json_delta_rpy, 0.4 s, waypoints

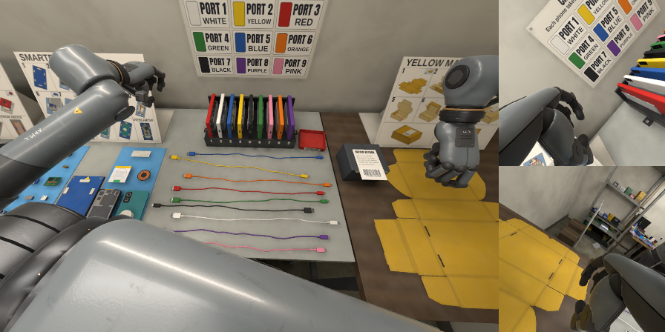R 485 -345 165, 3 -9 -100, -98 -21 -1, 13, tips 17 26 108, 26 67 109, 6 44 75, -13 40 67. L 483 440 213, 24 17 -96, -96 -9 -26, 13, tips 17 -26 108, 26 -67 109, 6 -44 75, -13 -40 67. Base. Head 18 58. Camera 116 22 570, 51 17 -84, 31 -95 0

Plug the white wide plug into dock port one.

{"right": {"position": {"x": -0.1, "y": -0.2, "z": 0.1}, "grip": 0.14, "thumb": {"thumb_x": -0.1, "thumb_y": 0.2, "thumb_z": -0.4}, "index": {"index_x": -0.1, "index_y": 0.4, "index_z": -0.2}, "middle": {"middle_x": 0.0, "middle_y": 0.0, "middle_z": 0.3}, "ring": {"ring_x": 0.0, "ring_y": 0.0, "ring_z": 0.5}}, "left": {"position": {"x": -7.0, "y": -111.4, "z": -89.4}, "rotation": {"roll": 1.3, "pitch": -5.7, "yaw": -23.9}, "grip": 0.13, "index": {"index_x": -0.1, "index_y": 0.7, "index_z": -0.2}, "middle": {"middle_x": 0.0, "middle_y": 0.3, "middle_z": 0.2}, "ring": {"ring_x": 0.0, "ring_y": 0.0, "ring_z": -0.1}}, "head": {"pan": 0.1, "tilt": 0.0}}
